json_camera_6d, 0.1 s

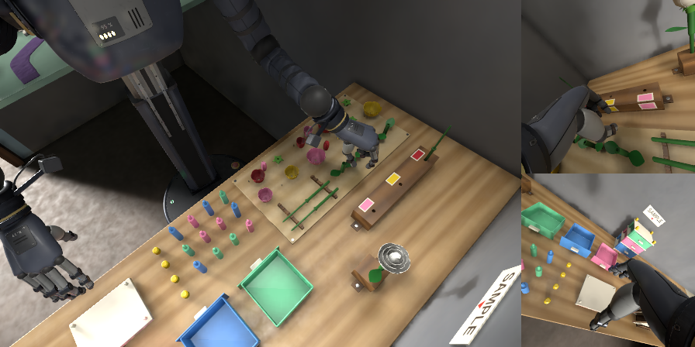R -365 174 556, 10 51 85, 54 70 -48, 96, tips 15 -12 123, 21 106 124, 4 106 125, -13 107 122, -28 104 102. L 270 -25 747, 27 61 75, -89 -14 43, 11, tips 15 -28 125, 15 -66 125, 7 -44 74, -10 -40 66, -22 -39 59. Base. Camera 742, -10 -51 -85
{"right": {"position": [-0.365, 0.174, 0.556], "rotation": [0.839, -0.503, 0.207, 0.535, 0.695, -0.480], "gripper": 0.096, "thumb": [0.015, -0.012, 0.123], "index": [0.021, 0.106, 0.124], "middle": [0.004, 0.106, 0.125], "ring": [-0.013, 0.107, 0.122], "little": [-0.028, 0.104, 0.102]}, "left": {"position": [0.270, -0.025, 0.747], "rotation": [-0.366, 0.782, -0.505, -0.890, -0.135, 0.435], "gripper": 0.011, "thumb": [0.015, -0.028, 0.125], "index": [0.015, -0.066, 0.125], "middle": [0.007, -0.044, 0.074], "ring": [-0.010, -0.040, 0.066], "little": [-0.022, -0.039, 0.059]}, "base": [0.000, 0.000, 0.000]}

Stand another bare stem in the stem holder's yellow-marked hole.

{"right": {"position": [-0.365, 0.174, 0.557], "rotation": [0.839, -0.503, 0.207, 0.535, 0.695, -0.480], "gripper": 0.096, "thumb": [0.015, -0.012, 0.123], "index": [0.021, 0.106, 0.124], "middle": [0.004, 0.106, 0.125], "ring": [-0.013, 0.107, 0.122], "little": [-0.028, 0.104, 0.102]}, "left": {"position": [0.245, -0.015, 0.746], "rotation": [-0.428, 0.823, -0.375, -0.855, -0.234, 0.463], "gripper": 0.012, "thumb": [0.015, -0.028, 0.125], "index": [0.015, -0.066, 0.126], "middle": [0.006, -0.044, 0.074], "ring": [-0.010, -0.041, 0.065], "little": [-0.021, -0.039, 0.059]}, "base": [0.000, 0.000, 0.000]}
